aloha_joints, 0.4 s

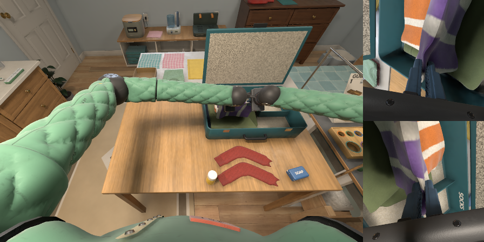R joints 70 66 -97 114 -144 53 158, 752 -402 977, 59 0 -81, 81 1 59, 8. L joints 70 5 -97 92 34 -82 4, 751 -261 975, 58 0 -81, -81 0 -58, 8. Torso joints 867. Base. Head 0 52. Camera 133 -34 1621, 61 2 -79, 0 -100 -2
[1.222, 0.093, -1.684, 1.597, 0.586, -1.436, 0.067, 0.07, 1.229, 1.155, -1.692, 1.993, -2.517, 0.932, 2.764, 0.07, 0.867, 0.000, 0.000, 0.000, -0.001, 0.908]

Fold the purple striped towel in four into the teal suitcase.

[1.223, 0.093, -1.685, 1.598, 0.583, -1.437, 0.068, 0.05, 1.229, 1.156, -1.691, 1.994, -2.522, 0.932, 2.767, 0.05, 0.867, 0.000, 0.000, 0.000, -0.001, 0.908]
